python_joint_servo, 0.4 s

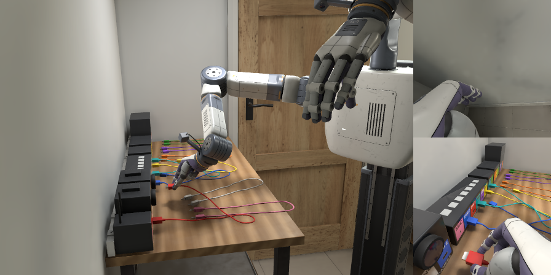R joints 102 54 -129 110 -125 99 12, 514 -429 69, 50 -28 -82, -49 -87 0, 7, tips 16 32 125, 15 62 125, 7 45 63, -10 42 56, -22 41 51. L joints 111 35 -72 85 76 -98 47, 602 170 433, 0 0 -100, -100 0 0, 96, tips 15 12 123, 21 -106 124, 4 -106 125, -13 -107 122, -28 -104 102. Torso joints 696. Base. Camera 1104 463 551, -61 -74 -29, -77 64 -2
right.servo_j([1.780, 0.950, -2.243, 1.924, -2.185, 1.725, 0.206])
right.gripper.move(0.007)
right.move_thumb(0.016, 0.032, 0.125)
right.move_index(0.015, 0.062, 0.125)
right.move_middle(0.007, 0.045, 0.063)
right.move_ring(-0.010, 0.042, 0.056)
right.move_little(-0.022, 0.041, 0.051)
left.servo_j([1.942, 0.613, -1.249, 1.488, 1.334, -1.708, 0.824])
left.gripper.move(0.096)
left.move_thumb(0.015, 0.012, 0.123)
left.move_index(0.021, -0.106, 0.124)
left.move_middle(0.004, -0.106, 0.125)
left.move_ring(-0.013, -0.107, 0.122)
left.move_little(-0.028, -0.104, 0.102)
torso.move(0.696)
base.move(0.000, 0.000, 0.000)

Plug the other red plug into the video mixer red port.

right.servo_j([1.799, 1.280, -2.243, 2.013, -2.386, 1.685, 0.016])
right.gripper.move(0.000)
right.move_thumb(0.016, 0.046, 0.120)
right.move_index(0.017, 0.049, 0.121)
right.move_middle(0.006, 0.045, 0.063)
right.move_ring(-0.011, 0.043, 0.056)
right.move_little(-0.021, 0.041, 0.051)
left.servo_j([1.948, 0.610, -1.249, 1.481, 1.335, -1.712, 0.820])
torso.move(0.693)
